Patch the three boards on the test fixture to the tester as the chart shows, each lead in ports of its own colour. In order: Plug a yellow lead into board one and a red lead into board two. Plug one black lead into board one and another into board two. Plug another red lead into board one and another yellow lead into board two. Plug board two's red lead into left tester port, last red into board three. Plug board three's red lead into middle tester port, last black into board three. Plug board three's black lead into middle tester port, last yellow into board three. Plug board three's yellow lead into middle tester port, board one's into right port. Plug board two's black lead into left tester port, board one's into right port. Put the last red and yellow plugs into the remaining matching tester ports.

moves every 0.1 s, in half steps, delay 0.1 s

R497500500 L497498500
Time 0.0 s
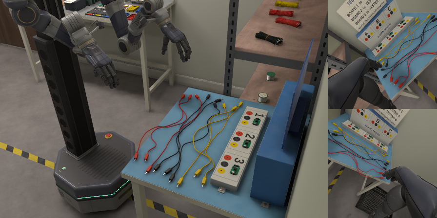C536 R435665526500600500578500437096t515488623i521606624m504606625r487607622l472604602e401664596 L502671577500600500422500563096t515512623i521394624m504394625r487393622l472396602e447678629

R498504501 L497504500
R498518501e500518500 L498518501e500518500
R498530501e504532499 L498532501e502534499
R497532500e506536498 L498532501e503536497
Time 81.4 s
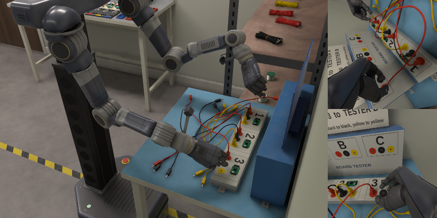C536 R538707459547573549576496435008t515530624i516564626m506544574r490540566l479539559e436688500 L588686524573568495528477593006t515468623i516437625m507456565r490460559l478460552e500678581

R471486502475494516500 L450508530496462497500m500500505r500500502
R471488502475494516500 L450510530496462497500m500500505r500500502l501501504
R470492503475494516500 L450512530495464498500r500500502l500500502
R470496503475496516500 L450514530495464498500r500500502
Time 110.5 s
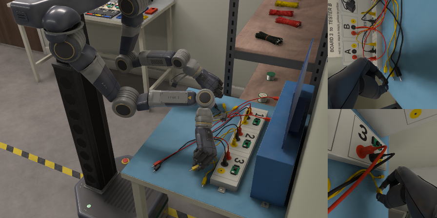C536 R519716456454587481545503411000t515536624i516558626m506544564r490541557l479541552e455679505 L551710557560574529457500590000t515464624i516442626m507455563r490458557l478458551e446690605

R497466495520490470500t502513496i502487495 L513440454502524499500
R499468494520492470500t502511496i502489496 L517442447502524499500
R499472494518492471500t501510497i501491497m500500499 L518446442502526499500
R502474495518492471500 L518450437503526501500
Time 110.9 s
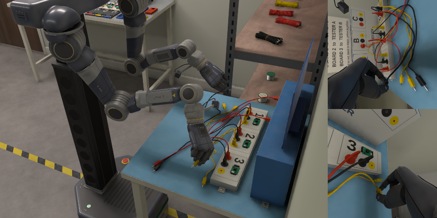C536 R520709455476597492552506415000t515536624i516557626m506545563r490543556l478542551e448683505 L555697546565574519474498597001t515464625i516442626m507455563r490457556l478458551e457692600

R505478493520492470500t501509497i501491497 L518456433503526501500
R507480492520492470500 L518462430502526499500
R510482492520490470500 L518470426502528499500
R513484490519490469500 L519478423502528499500
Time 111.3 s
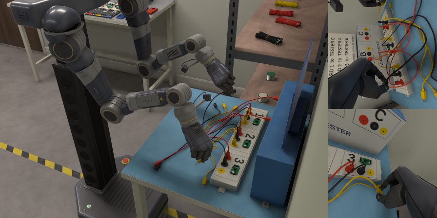C536 R522705454498600506559506419001t515536624i516557626m506545562r490543556l478542551e444685504 L559688530568573507494496600001t515464625i516442626m507455563r490457556l478458551e472691591

R515488490519492469500 L519486423502526499500t502489497i502510497
R517492489520492470500 L518492421502526499500t502487496i502512496
R519494489520490470500 L517496420502526499500t502486495i502514495
R519496489520492470500 L518500421502526499500t502484494i503516494e544474460
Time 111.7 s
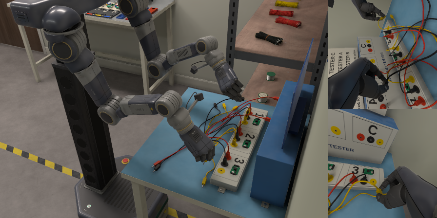C536 R527703452520596522565504424001t515536624i516557626m506545562r490543556l478542551e442686502 L564686512568573494515494599000t515463625i516442626m507455563r490457556l478458551e485686584

R521496488520492470500 L516502422502526499500t502483494i503518493
R521498488520490470500 L516502422500526500500t502481493i503520492
R523498487521492468500 L517502424500526500500t502482493
R524502489519492469500 L519504428502524499500
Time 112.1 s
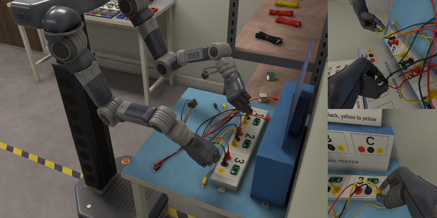C536 R533702450540582540571499430001t515536624i516557626m506545562r490543556l478542551e442686500 L568687492565573481536492593000t515463624i516442626m507455563r490457556l478458551e497678573

R522508490518492471500 L524508443502516499500
R518514492517492477500 L526510460500510500500
R510522497510496485500 L524512477
R503528501 L519510489t502485494i503517493
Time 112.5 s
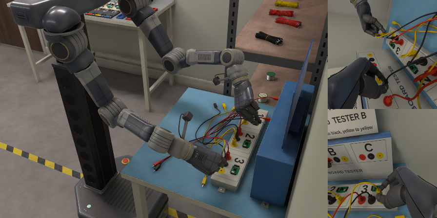C536 R538705448551569551574495433001t515536624i516557626m506545562r490543556l478542551e443685497 L574689482563574476544491589000t515463624i516442626m507455563r490457556l478458551e504671567

R497520502501500497500 L510504497t502486495i503515494
Lt501492498i501510497
Li501509497
hold
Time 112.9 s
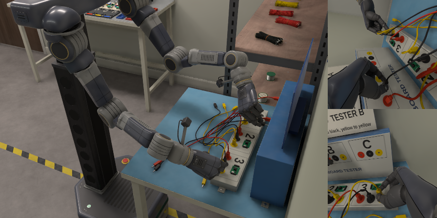C536 R538707448552569551574494433001t515536624i516557626m506545562r490543556l478542551e442686498 L576690481563574476544492589001t515464625i516442626m507455563r490457556l478458551e505670567

hold
hold
R500496504 L500498504
hold
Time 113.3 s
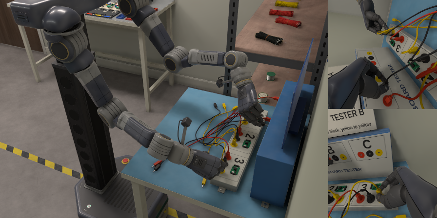C536 R538707448551569551574494433001t515536624i516557626m506545562r490543556l478542551e442686498 L576690481563574476544492589001t515464625i516442626m507455563r490457556l478458551e505670567

hold
hold
R497502499504500500500 L498500497500496500500
R496506497507500501500 L501500493501494502500
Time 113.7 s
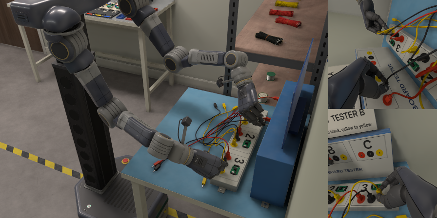C536 R538707448551569552574494433001t515536624i516557626m506545562r490543556l478542551e442686498 L576690481563574476544492590001t515464625i516442626m507455563r490457556l478458551e505670567

R498510497504500500500 L505500493
R499512498 L506498494
R498510501 L507498496
R497508504 L506498499
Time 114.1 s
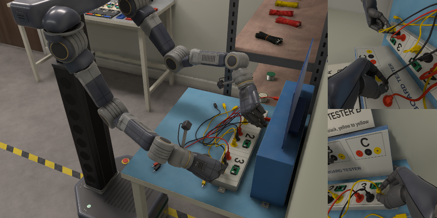C536 R538709447551567554574496433001t515536624i516557626m506545562r490543556l478542551e443685497 L577690480563574478542491591001t515464625i516442626m507455563r490457556l478458551e505668565

L504498500
R499504503t502511497i502489497
Rt502513496i502487496 Lt501488496i502510497
Rt502515495i503485495 Lt501486495i502512496
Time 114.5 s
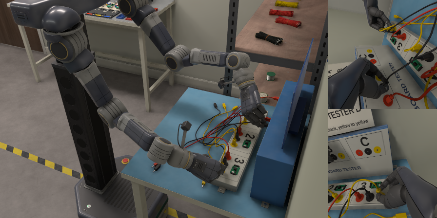C536 R538710448552567554574496433000t516536624i516558626m506545562r490543556l478542551e443686497 L578690479563574478542492591001t516464625i516443626m507455563r490457556l478458551e506667565

Rt501516494i502483493 Lt501484494i502514495
Rt501517494i503483493 Li503516494
R497504504t503529487i506472486m500500501r500500501l500500501 L504498503t502474489i505526488m500501501r500501501l500500501
R496508505t505541476i509460474 L506496503t505461479i509539477
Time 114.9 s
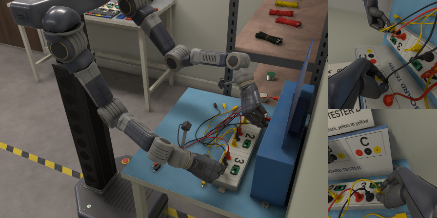C536 R538710448552567554574496433000t516536624i516557626m506545562r490543556l478542551e443686497 L578690479563574478542492591000t516463624i517442626m507455563r490457556l478458551e506667565

R497512506t506542475i509459473 L512494505t506458475i509542472
R497516506r500500499 L515496506r500499499l501500500
R497516506i510458472l500500499 L517496506500498500500t506459475m500499499
R495520507t505539476 L522496506t506460476i510543471l500500499
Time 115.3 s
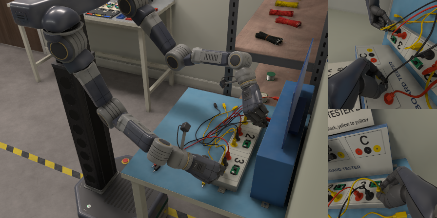C536 R537711448552566553574495433000t517539623i516558626m506545563r490543556l478542552e442686497 L579690479563575478542492590000t516461624i516441626m507456564r490457556l478458552e507666564

R496526509 L525496504t506462477i510544472
R496530509t504538478i510455471 L528496501
R498530508 L528498501
L523496501t504464478
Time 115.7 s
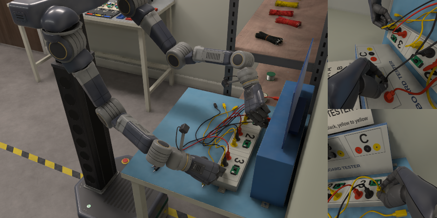C536 R537713448553566553574494433000t517541623i516560626m506545563r490543556l478542551e441686497 L581690479562575478543492590000t516459623i516439626m507455563r490457556l478458551e509664563

Rt504537477i509455471m500500499
hold
hold
R500512504t502521491i504474489 L509498500t502480491i504526489
R503502501t499500500i499500500m500500501 L498500497t499500500i500501500
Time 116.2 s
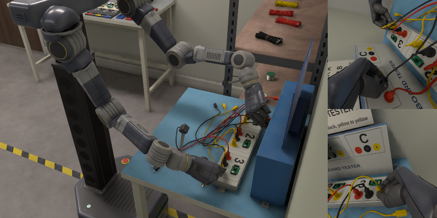C536 R537713448553566553574495433000t517540623i516560626m506545562r490543556l478542551e442686497 L581690479562575478542492590000t516460623i516440626m507455563r490457556l478458551e509664563

R503502501t500499500i500502500 L498500497t500501500i500498500
Rt500499499i500504500 Lt500501499i499496500
Rt500499499i500504500 Lt500502499i499496500
Rt499496500i499504500m500500502r500499502l500499501 Lt499506500i499496500m500500502r500501502l500501501
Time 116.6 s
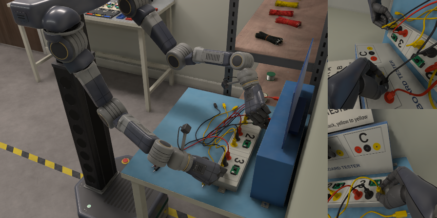C536 R538713448551567554574496433002t517536623i516562626m506545563r490543556l478542551e442686497 L581690479563574478541492591002t517463623i516437626m507455563r490457556l478458551e508665563

Rt498494501i499502500m500498504r500497503l501497503 L497498502t499507501i500499500m500502506r500500504l501503503
Rt498493501i500500499m500497505r500498506l501499504 Li500501499m500501504r500501504l500501504
R499496503t499497501m500499506r500499504l501499503 Lm500501507r500503504l501501503
Ri500499500r500500503l501500506 Lr500503504l501501505
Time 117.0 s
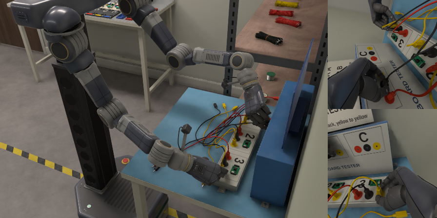C536 R538713448551567554574496433008t515530624i516564625m506543568r490540560l478540554e442686497 L581690478563574478541492591008t515469624i516436625m507456567r490458560l478460554e508665563

Rm500501504r500500502 Lm499500505r500501504
Rr500500502 L497498502r500499503l500500504
Rm500500502r500500502 Lm500500502r500500502
Rm500500502r500500502 Lr500500502l500500501
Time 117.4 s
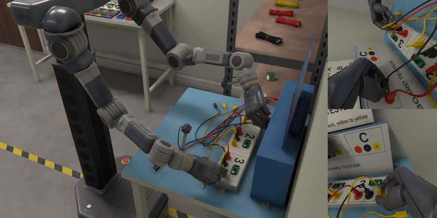C536 R538713448551567554574496433008t515530624i515564626m506543573r490540564l479539559e442686497 L581690478563574478541492591009t515470624i516436625m506457573r490460565l478461559e508665564

Rr500500502 Lm500500501
Rr500500502
R494492497 L491492505
R484482488 L478478510
R480474484494498501500 L470472521500494500500
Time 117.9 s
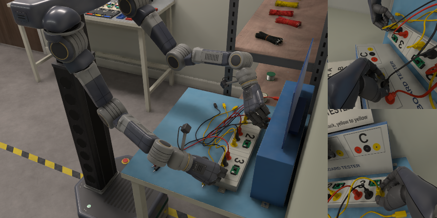C536 R537712447551567554575496433008t515530624i515564626m506543574r490540566l479540559e442686497 L579689479563574478541492591009t515470624i516436625m506457574r490460566l478461560e507665564

R478472485486492503500 L468476534500482500500
R481476490478488505500 L473486542499472498500
R485482494473486506500 L480498546499468498500
R488486500472484504500 L485504547499466498500
